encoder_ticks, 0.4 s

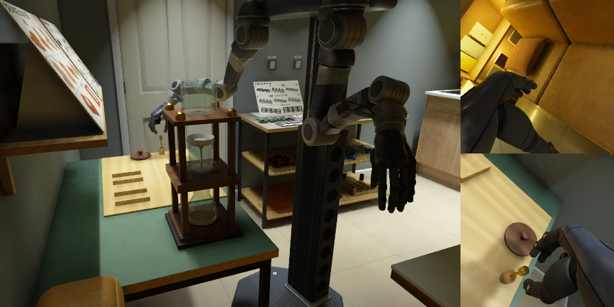R joints 87 45 -24 40 53 -70 -75, 294 -693 133, 0 0 -100, 99 -10 0, 34, tips 15 22 124, 24 71 125, 6 71 125, -10 40 66, -21 39 60. L joints 83 -6 -7 123 17 -84 -27, 223 480 237, 0 0 -100, -70 -72 0, 96, tips 15 12 123, 21 -106 124, 4 -106 125, -13 -107 122, -28 -104 102. Torso joints 765. Base. Camera 853 857 547, -51 -80 -32, -85 53 0
3042,2562,1777,2500,2649,1255,1192,34,15,22,124,24,71,125,6,71,125,-10,40,66,-21,39,60,2988,1979,1970,3451,2240,1088,1742,96,15,12,123,21,-106,124,4,-106,125,-13,-107,122,-28,-104,102,765,0,0,2048

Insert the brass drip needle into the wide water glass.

3029,2562,1784,2453,2657,1287,1159,34,15,22,124,24,71,125,6,71,125,-10,40,66,-21,39,60,2988,1979,1970,3451,2240,1088,1742,96,15,12,123,21,-106,124,4,-106,125,-13,-107,122,-28,-104,102,765,0,0,2048
